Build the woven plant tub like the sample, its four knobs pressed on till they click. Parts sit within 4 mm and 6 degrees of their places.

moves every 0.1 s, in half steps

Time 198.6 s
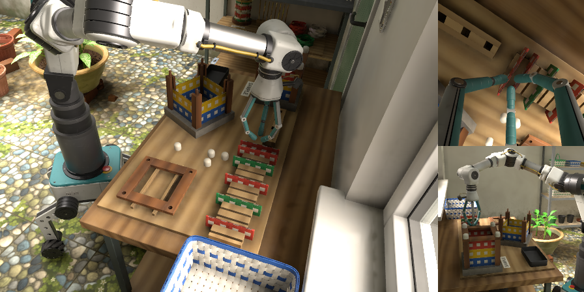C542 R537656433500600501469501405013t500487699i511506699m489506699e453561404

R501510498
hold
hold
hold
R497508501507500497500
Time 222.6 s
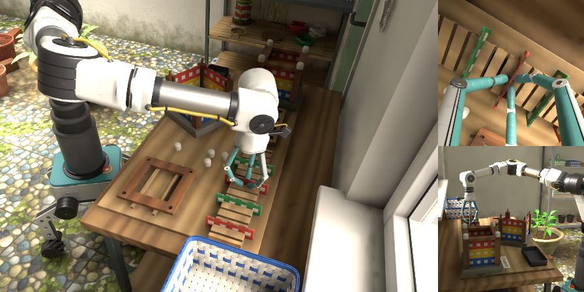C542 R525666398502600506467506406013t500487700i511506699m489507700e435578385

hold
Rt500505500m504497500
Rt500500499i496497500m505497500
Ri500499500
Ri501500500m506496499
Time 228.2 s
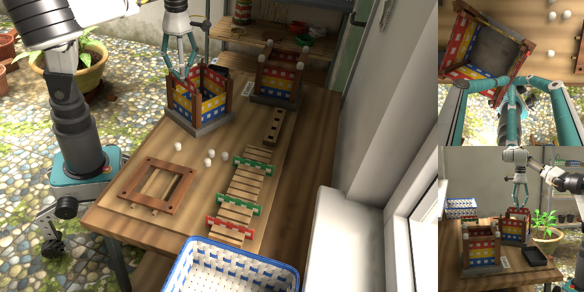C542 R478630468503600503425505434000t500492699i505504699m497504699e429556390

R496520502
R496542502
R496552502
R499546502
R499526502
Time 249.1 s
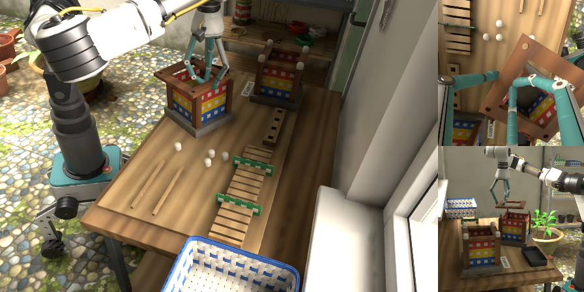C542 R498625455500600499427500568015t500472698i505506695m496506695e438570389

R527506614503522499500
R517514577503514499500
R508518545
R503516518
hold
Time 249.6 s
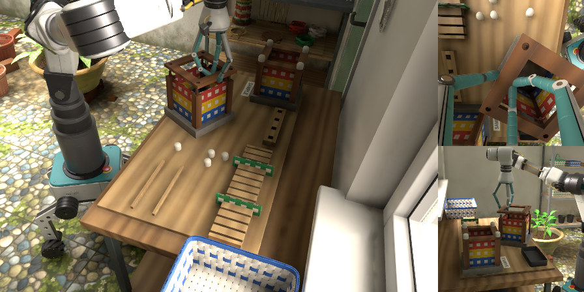C542 R501628468500600500433500574015t500472698i505506695m496506695e447563398

R497504501
hold
Rt500551478i485468485
hold
hold
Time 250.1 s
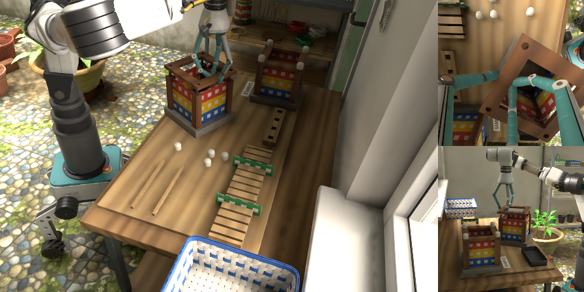C542 R501628468500600500433500574015t500472698i505505695m496505695e447563397

R494498506499502497500
R492502509499502495500
R488504512499502495500
R490506508
R494508506t500552478i485469486m514468487
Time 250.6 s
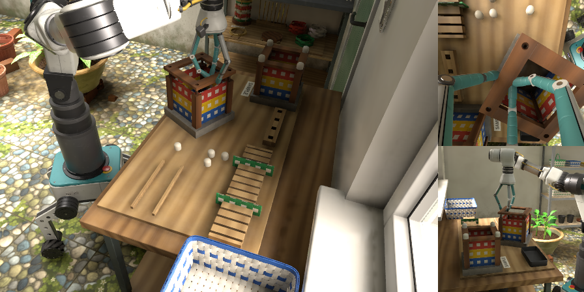C542 R500629469502600500433502574015t500472698i505505695m496505695e446563397

R496512502
R496514502
R496514502
R496512502
R499512502
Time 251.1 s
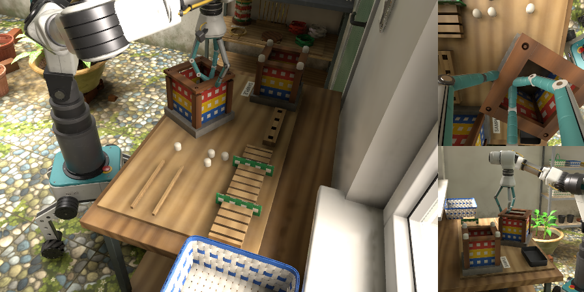C542 R500633469502600500433502574016t500472698i505505695m496506695e446564397

R499512502e504514498
R499512502e503516495
R496512502
R496510502t500552477
hold
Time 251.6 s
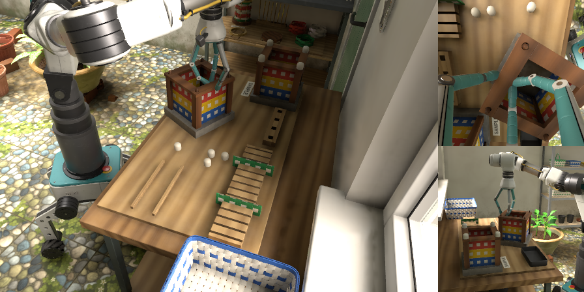C542 R500635469502600500433502575015t500472698i505505695m496505695e447566396

hold
hold
R499498502
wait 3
Rt500533488i487487493m512486493
Rt500506499i498497499m501497499
Rt500499500i501500500m499500500
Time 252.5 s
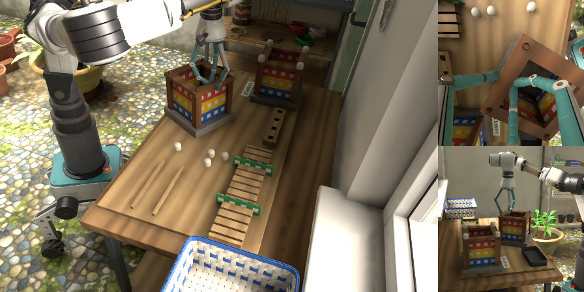C542 R500635469502600500433502575017t500472698i505507695m496507696e447566397

Rt500497500i502499500m499499500
Rt500498500m498499500
Rt500498500i502500500m498500500
Rt500495500i511504501m489504501
Rt500493501i520508503m479508503
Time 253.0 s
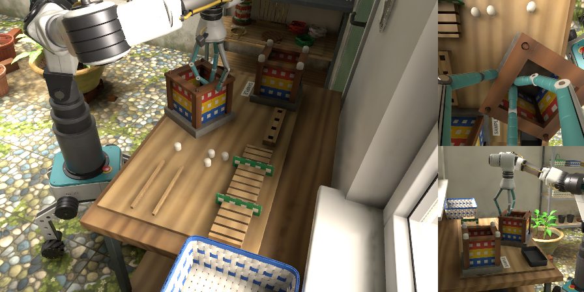C542 R500635469502600500433502575026t500466698i510508696m492508696e447566397

Rt500496501i516507503m483507503
Rt500500501
Rt500504500i502501501
Rt500504500m499500501
Rt500504500
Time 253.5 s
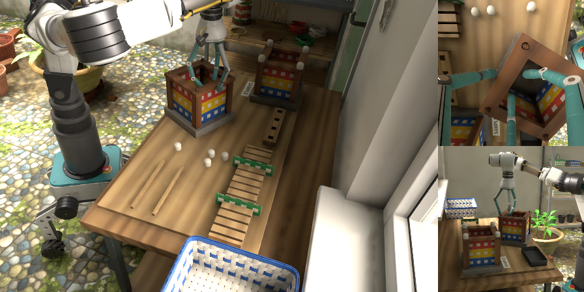C542 R500635469502600500433502574050t500465699i526515699m475515699e447566396

Rt500504500
hold
hold
R496494502
R496488502
R497474501498500499500
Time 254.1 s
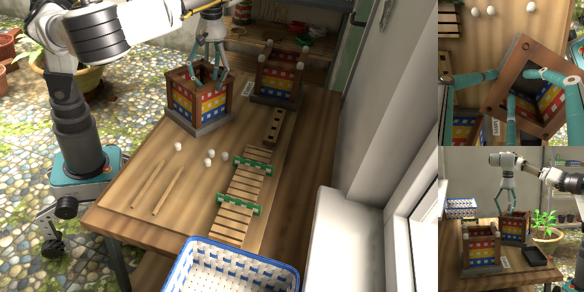C542 R500635469502600500433502575048t500469699i526515699m474515700e447566396

R497454498498502499500
R500442481
R501446447500508500500
R506468413502512501500
R506508385501516503500e450554447
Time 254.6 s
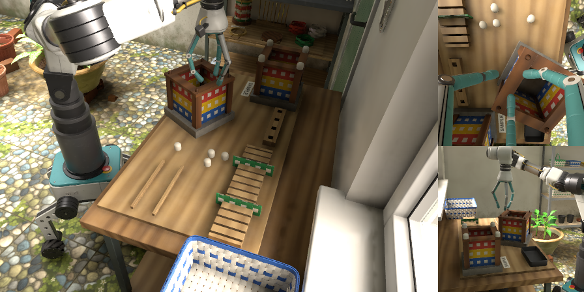C542 R501626461502600500437502577048t500469699i526515699m474515700e443564394

R507548376501516503500e446572442
R506590385501516503500e450582447
R505618398499514502500e453582453
R504628412499512502500
R504624423500510500500
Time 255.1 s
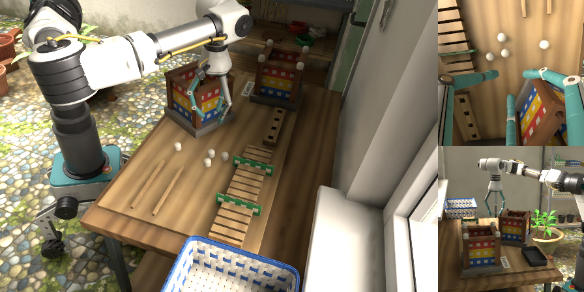C542 R502645439500600500444500583048t500469699i526515699m474515700e433579384

R501606436500510500500
R502586450
R501560471498504499500
R498538487
hold
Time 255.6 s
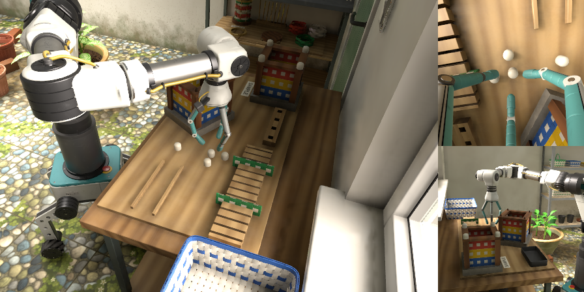C542 R503660431500600500448500585048t500469699i526515699m474515700e429586381

hold
hold
hold
Rt500504500i497498500m504497500
Rt500505500i496498500m505497500
Rt500505500i496498500m505497500
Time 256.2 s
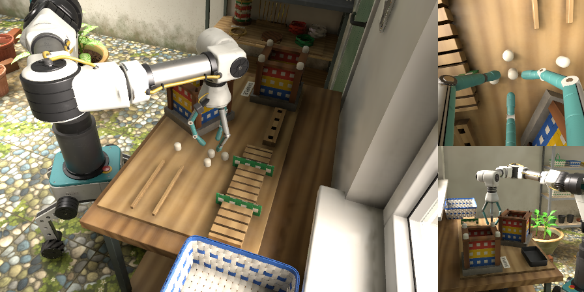C542 R503661431500600500448500585040t500473699i523513699m478513700e429586381

Rt500502500i498499500m503499499
Rt500513496i484491495m516491494
Rt500501500i499499500m501499500
R496502502t500510498i488493497m511493497
R495518501t500495502i507504503m492505503
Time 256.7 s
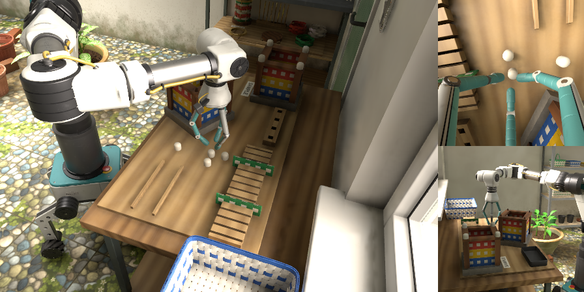C542 R503661431500600500448500585017t500483698i513507697m488506697e429586381

R490532501
R490540501
R492540502
R495536501
R496530502m499500500
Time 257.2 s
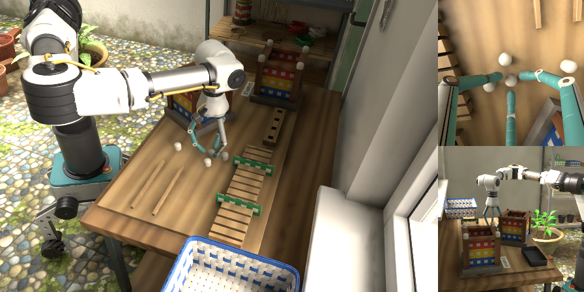C542 R502669431500600500448500585033t500477699i520512700m480512699e428588380

hold
R497508501
hold
hold
hold
Rt500504500i496497500m504498500
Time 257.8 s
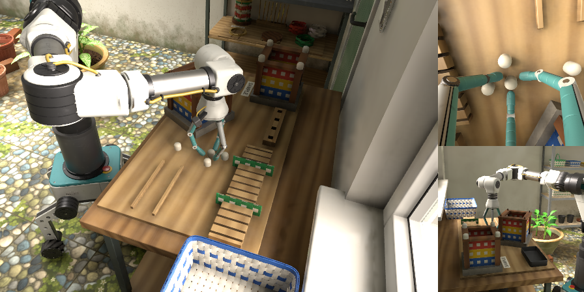C542 R502671431500600500448500585033t500477699i520512700m480512699e428588380

hold
Rt500504500i496497500m504498500
Rt500504500i496497500m504498500
Rt500504500i496498500m504498500
Rt500500501i499500500m500499500
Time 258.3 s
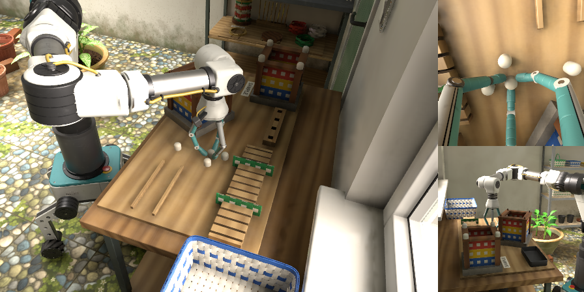C542 R502671431500600500448500585020t500484699i514508700m486508699e428588380

Rt500505498i492496497m507496497
Rt500515494i481489492m519489492
Rt500523490i471483486m529484486
Rt500522491i470483485m529483486
R498494503t500520492i470482485
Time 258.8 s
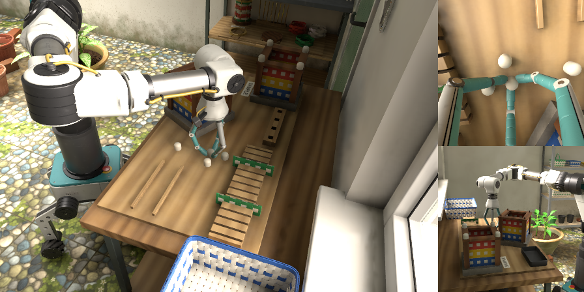C542 R502671431500600500448500585014t500487697i512508699m488506698e428588380

R498484503t500519493m528484487
R497466505m529485487
R494440510
R487410522
R479380539e507480504
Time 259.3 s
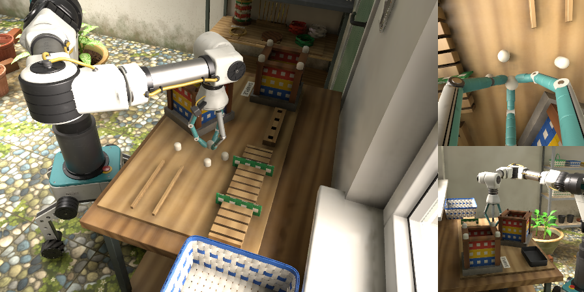C542 R501662433501600500448500585014t500487697i512508699m488507698e428587380

R472356555
R467340567
R463338573499500502500
R459350580m529486486
R457378584
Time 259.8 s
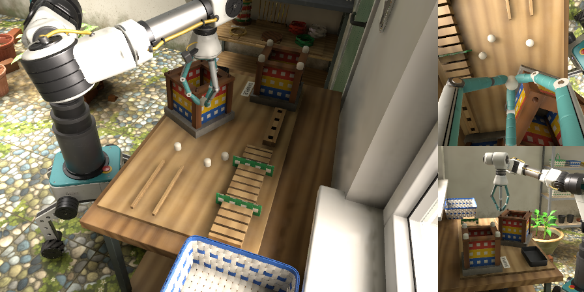C542 R495632446501600500448500585014t500487697i513507699m488507698e432577384

R459422580e526460523
R467462567e520476517
R478494541
R488506521
R493506508502500501500
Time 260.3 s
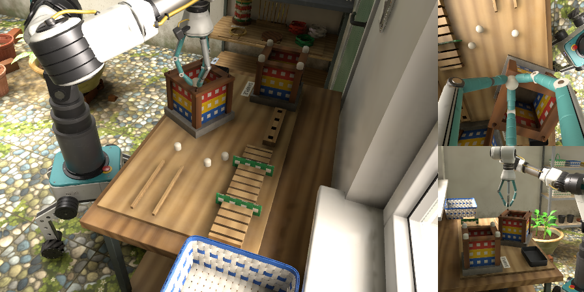C542 R490626456500600500448500585014t500487697i513507699m489507698e436571387

hold
hold
R499498502t500518494i469482485
hold
hold
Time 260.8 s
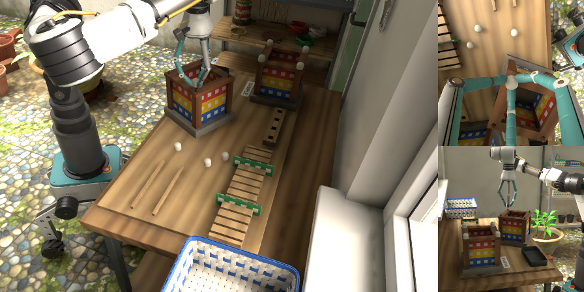C542 R490627456500600500448500585015t500487698i513507699m489507698e436571387

R501500503i468483484m528486487
R502502504
R502506504
R501510503
R498512503
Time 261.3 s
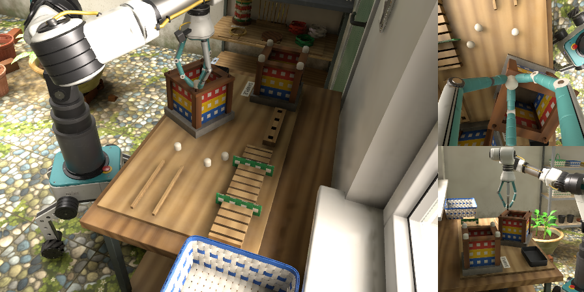C542 R490628456500600500448500585015t500487698i513507699m489507698e436571387

R498514503
R498514503
R498514503
R497512501
hold
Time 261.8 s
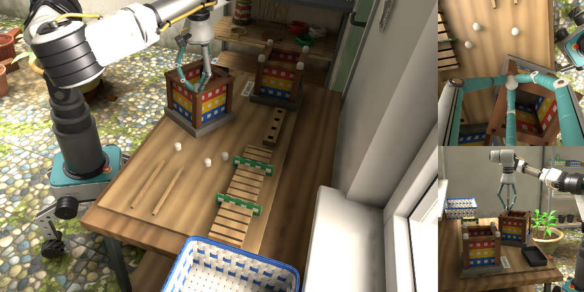C542 R490631456500600500448500585015t500487698i513507699m489507698e436572387

hold
hold
Rt500512496i478489491m519491492
Rt500503499i495497498m505498498
Rt500499500i501500500m499500500
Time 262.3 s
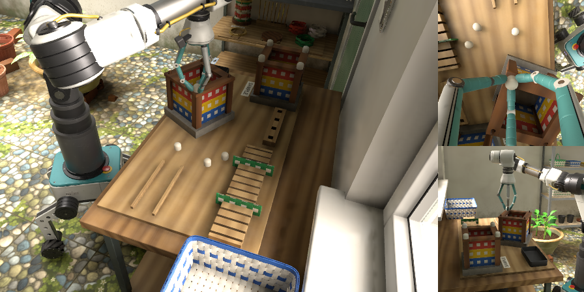C542 R490631456500600500448500585017t500486698i514508699m488508698e436572387

Rt500499500i501501500m499500500
Rt500498500i501501500m499501500
Rt500498500i501501500m498501500
Rt500496500i503502500m497502500
Rt500498500i504502500
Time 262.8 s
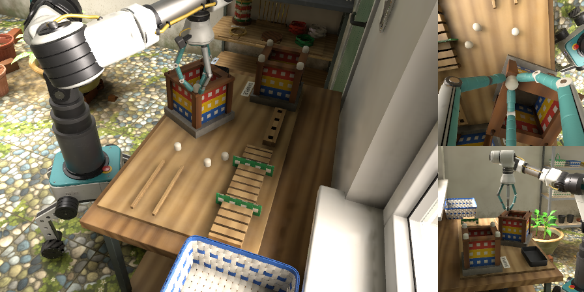C542 R490631456500600500448500585024t500482698i516509698m484509698e436572387

hold
hold
R498494503i502501501
R498484503500502500500i502501501
R496474502
R496466502t500498500m499501500
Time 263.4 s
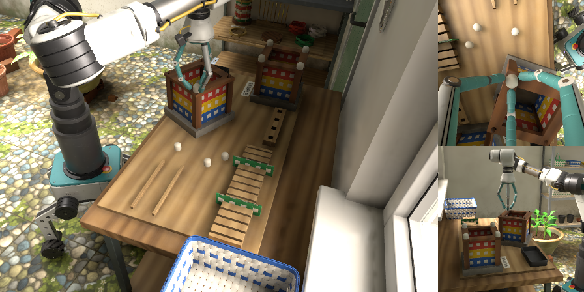C542 R490629456500600500448500586027t500482698i519511699m484510698e436571387

R496466502t500497501m498501501
R499474502t500497501m497501501
R499484502t500498501
hold
hold
Rt500499500
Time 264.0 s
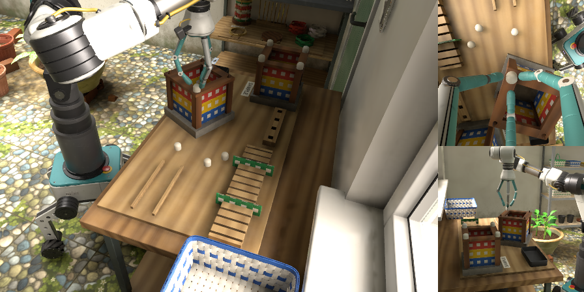C542 R490626456500600500448499586032t500478699i519511699m481511699e436570388

Rt500500501i499500500m501500500
Rt500506500i495497500m505497500
Rt500512500i490494500m510494500
Rt500507498i492495498m508495498
Rt500501500i500500501m501500500
Rt500502501i499499501m502499501
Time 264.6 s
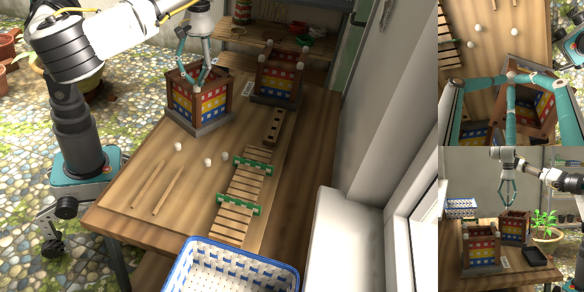C542 R490626456500600500448499586015t500486699i512507699m488507699e436570388

Rt500511497i487493495m513493495
Rt500500501i499500500m500500501
Rt500499501i501501501m498501501
R496500502
R495506501
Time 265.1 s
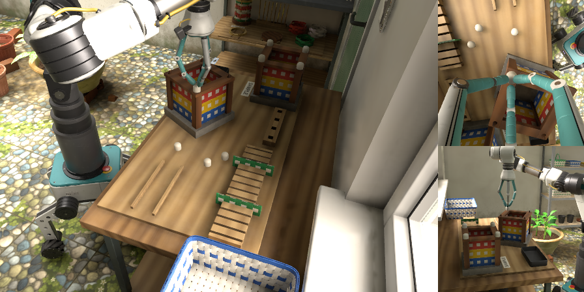C542 R490626456500600500448499586009t500489700i509505700m491505699e436570388

R495510501498502499500
R496512500
R497512501
R497516501500500500500
R497520501
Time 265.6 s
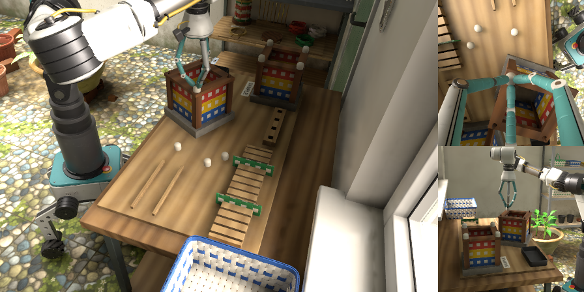C542 R490627456500600500449500586009t500490700i509505699m490505699e436570387

R497524501
R500528500
R500498500500500500500m501500501
R500498500t500502499i499499500m502499499
Rt500506498i493496498m508496497
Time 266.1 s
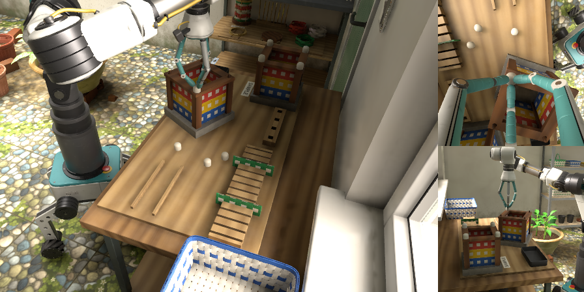C542 R490627456500600500449500586008t500490699i510506699m491505699e436570387

Rt500507498m508495497
hold
hold
R497492501t500505498
R496482500t500502499i495497498m504497498
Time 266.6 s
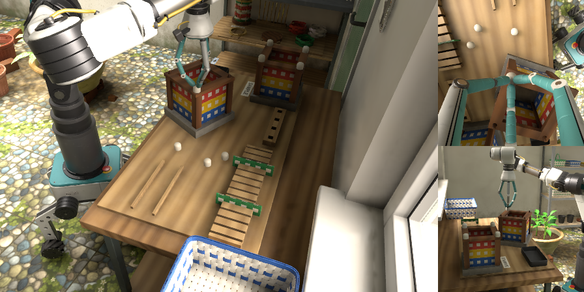C542 R490627456500600500449500586006t500492698i509505699m492505699e435570387

R489468491t500494500i503501500m497502500
R478462478t500485501i511506501m488507501
R458478449t500485502i514508502m486508502
R438508424
R431560410t500497500
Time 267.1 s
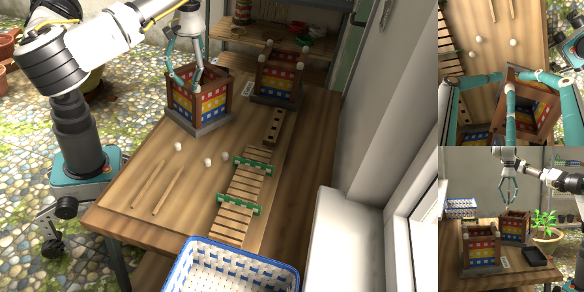C542 R484624448501600500449500586033t500477700i520511699m480511700e430574383

R431606412
R449642437
R468656464
R485646486
R494622499
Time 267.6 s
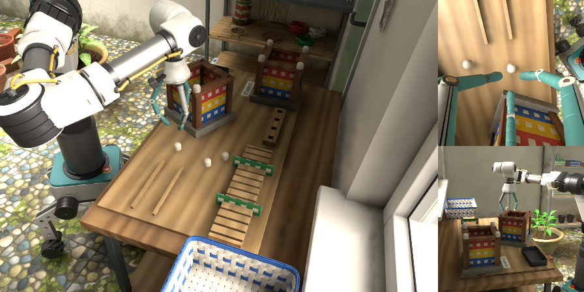C542 R476651437500600501449500586034t500476699i520512700m480511700e416597375

R496586502
R496554502
R496528502
hold
R499502502
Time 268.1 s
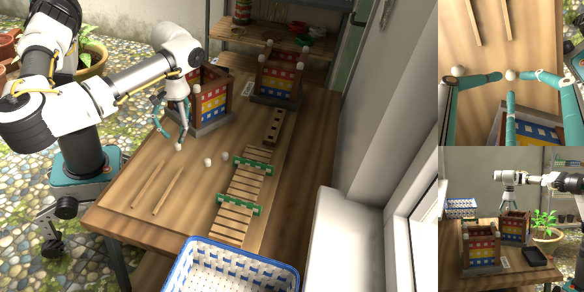C542 R476661437500600500449500586034t500476699i520512700m480511700e413601375

hold
hold
R499514502
R501528503
R499540502
R499540502
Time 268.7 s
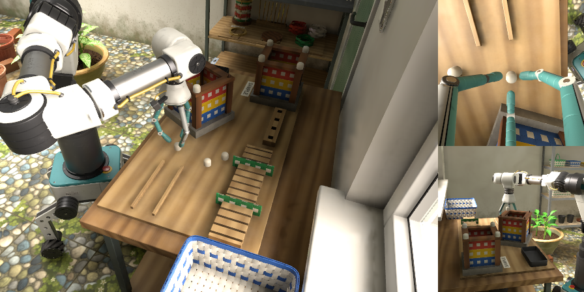C542 R476665437500600500449500586034t500476699i520512700m480511700e413601375

R499538502e497498498
R499532502e496498500
R499522502e497496501
Re497504501
hold
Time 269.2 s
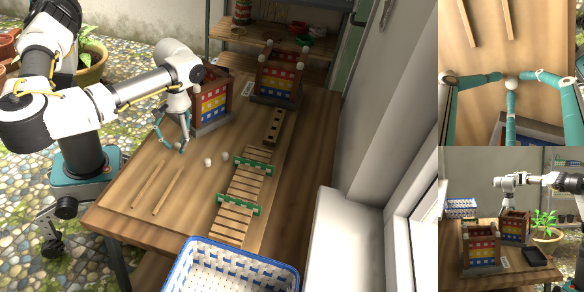C542 R476671437500600500449500586034t500476699i520512700m480511700e413601375

hold
hold
Rt500505500i496498500m505497500
Rt500510500
Rt500504500i496498500m505497500
Rt500504500i496497500m504498500
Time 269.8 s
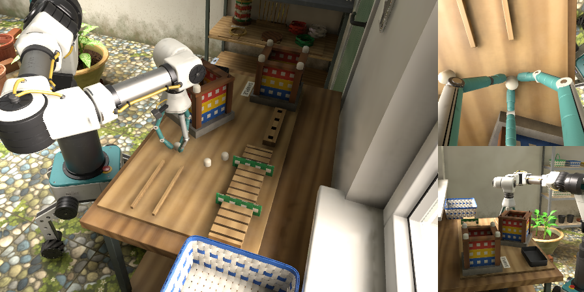C542 R476671437500600500449500586022t500483699i516510699m485508700e413601375

Rt500502500i496497500
Rt500502500i497499499m503498499
Rt500509497i488493495m513493495
Rt500517493i478487490m524487489
R497492501t500521491i473484487m528485486
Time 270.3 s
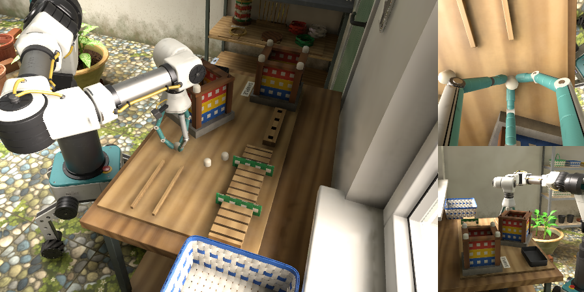C542 R476671437500600500449500586015t500487698i514508699m488506699e413601375

R497482501t500521492i472484487m528485487
R499462502i471483485m528485486
R498438503i470482485m529485486
R498410503
R499380502
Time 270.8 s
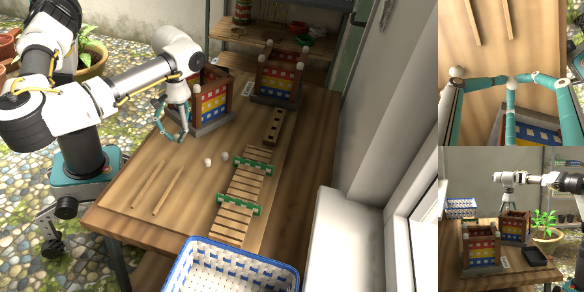C542 R476661437501600500449500586014t500488698i513508699m489506698e413600375

R495358509
R494344522499500502500
R486352550
R482376585i471481485m530487486
R476406618
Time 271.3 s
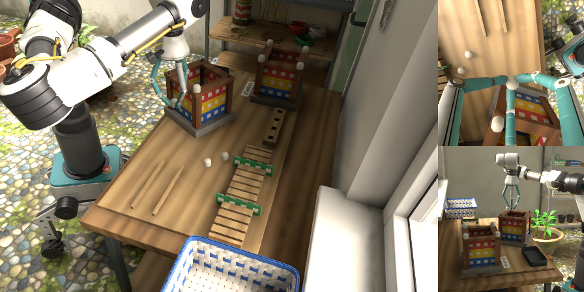C542 R475634445500600500449500586014t500488698i514508699m489506698e421588377

R469432645
R469448654
R468460651i471483486e577394570
R472472632e568416566
R477488605
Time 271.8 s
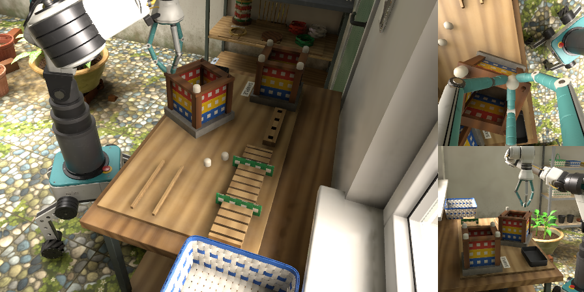C542 R470625471500600499449501586014t500488698i514508699m489507698e437564390

R482502573
R490510540
R494510518
Ri470482485
hold
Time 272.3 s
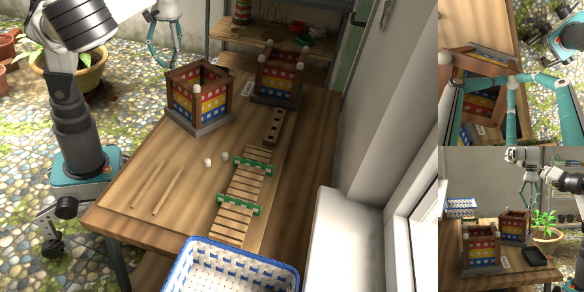C542 R468626480500600500449500586014t500488698i514508699m489507698e441559396

hold
hold
R499500502
R501502503500502500500
R502506504
R501510503
